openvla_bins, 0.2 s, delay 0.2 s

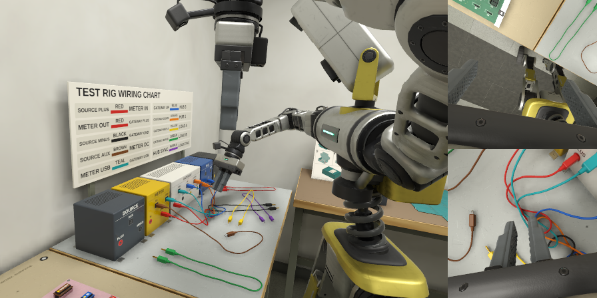R -23 143 950, -43 88 -19, -71 -19 68, 16. L 10 -48 392, -6 98 20, 7 -20 98, 110. Base. Camera 453, 6 -98 -20

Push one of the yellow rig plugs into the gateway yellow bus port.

144 138 138 130 96 121 37 128 128 128 128 128 128 255 128 128 128
